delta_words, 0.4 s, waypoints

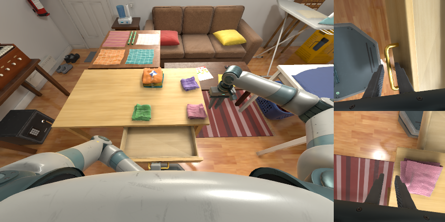R 306 611 422, 0 100 -1, -100 0 0, 30. L -54 760 68, 0 93 37, -1 -37 93, 30. Base. Head 0 57. Camera 1444, 0 84 54, 100 0 0

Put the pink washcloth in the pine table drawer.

R right 7 up 2 near 2 tipleft 1 open 3 L up 4 near 2 tipnear 1 B500500500 E500499
